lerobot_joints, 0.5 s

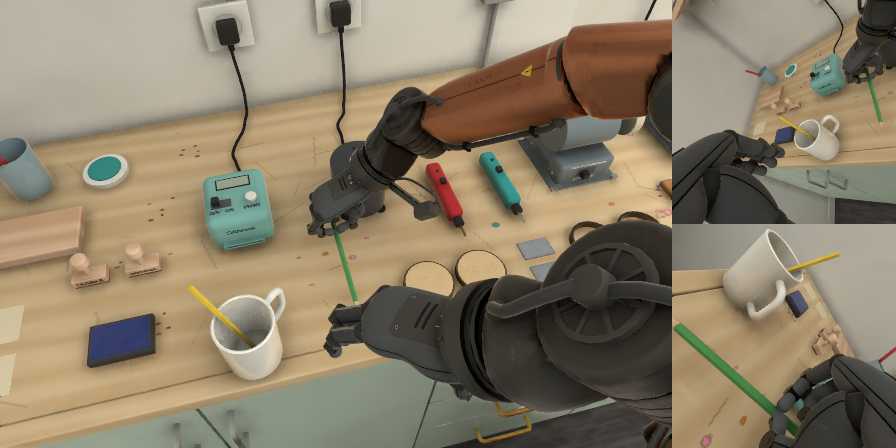R joints -10 71 -28 62 -114 -32 80, 672 -101 62, 10 -5 -99, 67 74 4, 0, tips 15 31 89, 16 46 91, 5 36 55, -8 31 52. L joints -25 17 -9 122 -72 24 73, 470 102 271, 0 0 -100, -100 0 0, 81, tips 13 10 103, 18 -89 104, 3 -89 105, -11 -90 102. Torso joints 193. Camera 422 254 647, 35 -50 -79, -85 -53 -4
{"right_j1.pos": -10.1, "right_j2.pos": 71.2, "right_j3.pos": -28.0, "right_j4.pos": 62.4, "right_j5.pos": -114.4, "right_j6.pos": -32.5, "right_j7.pos": 79.6, "right_grip.pos": 0, "right_thumb_x.pos": 14.5, "right_thumb_y.pos": 30.6, "right_thumb_z.pos": 89.4, "right_index_x.pos": 15.7, "right_index_y.pos": 46.3, "right_index_z.pos": 90.6, "right_middle_x.pos": 5.4, "right_middle_y.pos": 36.2, "right_middle_z.pos": 55.0, "right_ring_x.pos": -8.3, "right_ring_y.pos": 30.9, "right_ring_z.pos": 51.7, "left_j1.pos": -24.6, "left_j2.pos": 16.6, "left_j3.pos": -9.2, "left_j4.pos": 122.2, "left_j5.pos": -71.7, "left_j6.pos": 24.4, "left_j7.pos": 72.8, "left_grip.pos": 100, "left_thumb_x.pos": 12.6, "left_thumb_y.pos": 10.3, "left_thumb_z.pos": 103.3, "left_index_x.pos": 17.8, "left_index_y.pos": -89.0, "left_index_z.pos": 104.3, "left_middle_x.pos": 3.4, "left_middle_y.pos": -89.5, "left_middle_z.pos": 105.3, "left_ring_x.pos": -10.6, "left_ring_y.pos": -90.1, "left_ring_z.pos": 102.1, "t1.pos": 193.1}

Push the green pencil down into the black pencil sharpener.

{"right_j1.pos": -4.4, "right_j2.pos": 57.6, "right_j3.pos": -9.8, "right_j4.pos": 77.7, "right_j5.pos": -100.0, "right_j6.pos": -15.0, "right_j7.pos": 36.9, "right_grip.pos": 0, "right_thumb_x.pos": 14.6, "right_thumb_y.pos": 31.8, "right_thumb_z.pos": 89.0, "right_index_x.pos": 15.8, "right_index_y.pos": 44.6, "right_index_z.pos": 89.9, "right_middle_x.pos": 5.5, "right_middle_y.pos": 36.2, "right_middle_z.pos": 55.8, "right_ring_x.pos": -8.3, "right_ring_y.pos": 29.9, "right_ring_z.pos": 51.7, "left_j1.pos": -24.7, "left_j2.pos": 16.6, "left_j3.pos": -9.2, "left_j4.pos": 122.2, "left_j5.pos": -71.7, "left_j6.pos": 24.5, "left_j7.pos": 72.8, "left_grip.pos": 100, "left_thumb_x.pos": 12.6, "left_thumb_y.pos": 10.3, "left_thumb_z.pos": 103.3, "left_index_x.pos": 17.8, "left_index_y.pos": -89.0, "left_index_z.pos": 104.3, "left_middle_x.pos": 3.4, "left_middle_y.pos": -89.5, "left_middle_z.pos": 105.3, "left_ring_x.pos": -10.6, "left_ring_y.pos": -90.1, "left_ring_z.pos": 102.1, "t1.pos": 193.1}
